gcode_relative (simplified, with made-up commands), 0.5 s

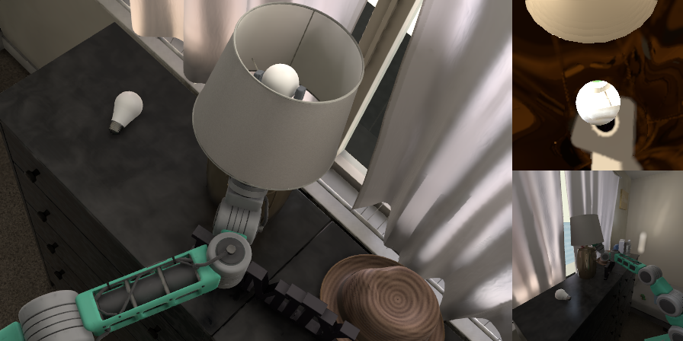R 474 -532 402, 53 -15 84, 43 89 -12, 60. Camera -161 -346 1271, 48 -15 -87, -2 -99 16

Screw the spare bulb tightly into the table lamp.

G91 G1 X1.5 Y0.8 Z-0.5 A-0.3 B0.3 C-24.5 S55.2
